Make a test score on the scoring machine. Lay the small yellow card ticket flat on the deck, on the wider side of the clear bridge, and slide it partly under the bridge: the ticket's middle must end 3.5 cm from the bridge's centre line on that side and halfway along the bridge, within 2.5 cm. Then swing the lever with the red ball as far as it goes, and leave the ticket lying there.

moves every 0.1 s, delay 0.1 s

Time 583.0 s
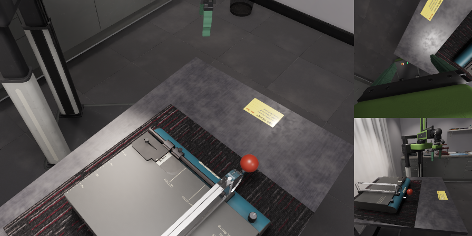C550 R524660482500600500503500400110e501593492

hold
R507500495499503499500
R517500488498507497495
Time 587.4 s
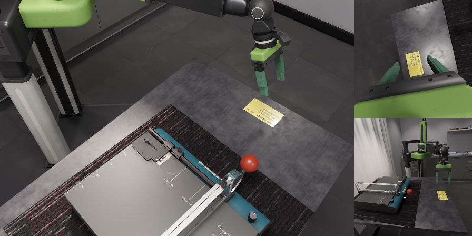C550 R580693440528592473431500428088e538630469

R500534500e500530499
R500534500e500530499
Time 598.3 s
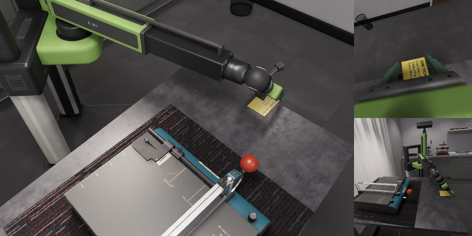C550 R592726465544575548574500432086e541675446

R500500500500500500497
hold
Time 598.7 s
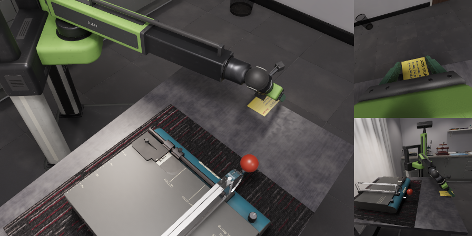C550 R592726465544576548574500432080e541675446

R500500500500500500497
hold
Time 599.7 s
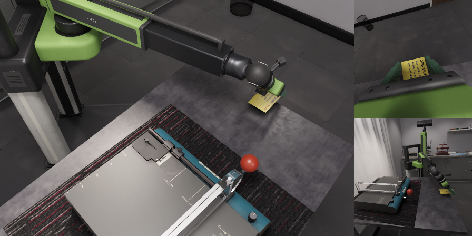C550 R592719465545575549574500432076e541669446

R500466501e499470499
R500467501e500470500
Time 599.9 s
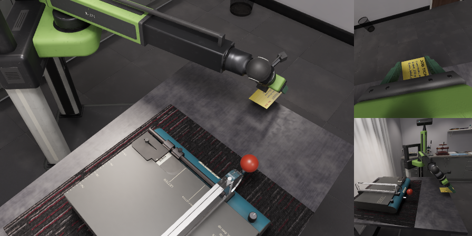C550 R592714465545574549574500432076e540664446

R501469500e501470500
R501475500e503472502
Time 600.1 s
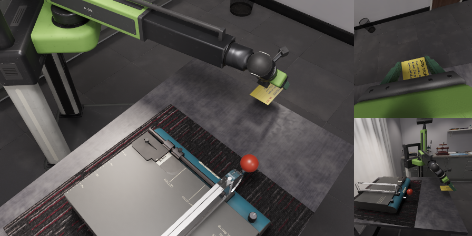C550 R591709465545574549574500432076e540659446

R500483500e503481502
hold
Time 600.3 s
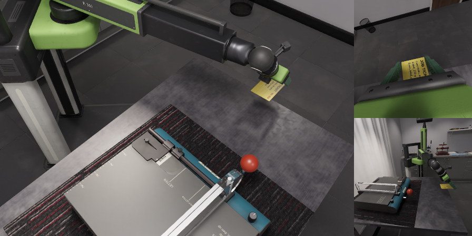C550 R592704465545575549574500432076e541654446

R500498500
hold
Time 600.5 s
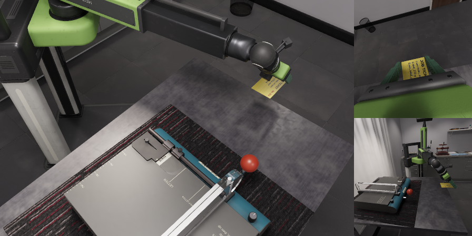C550 R592702465544575548574500432076e541652447

hold
R494496491502504498500
R487492481504508496500
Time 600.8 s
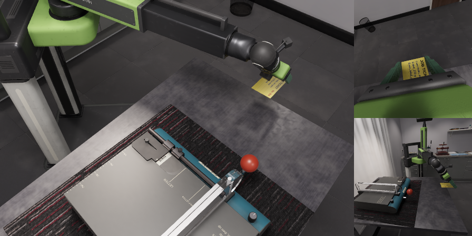C550 R592702465544576548574500432076e541651447

R478487469506514494500
R472483461507517493500
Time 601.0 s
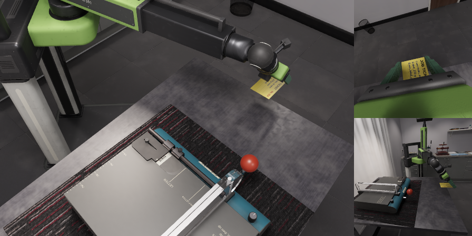C550 R590701463547574548571500430076e538651445

R468482455507520491500
R466481452507521491500
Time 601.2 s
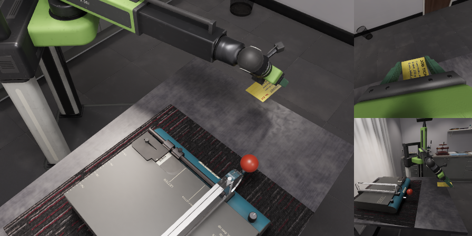C550 R586699457554571546565500424076e530651441

R465480451506522491500
R464480450505522491500
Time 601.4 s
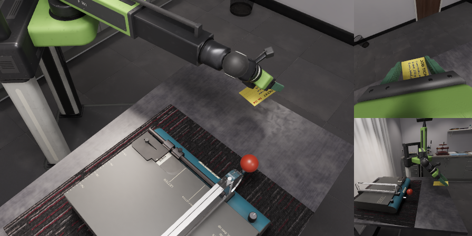C550 R580696450563566542555500417076e519652438

R463481448504522491500
R462483447503522491500
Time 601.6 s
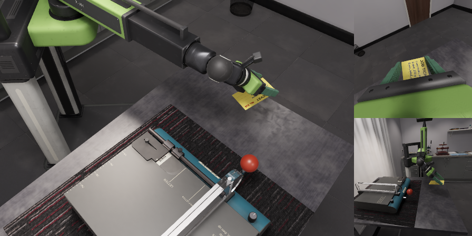C550 R574693442571561535545500410076e509651435

R461485445502523492500
R460487445502524493500
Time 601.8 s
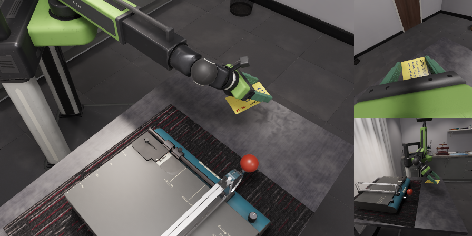C550 R568690433577557527533500406076e499651433

R458489443501524494500
R458491442501524495500
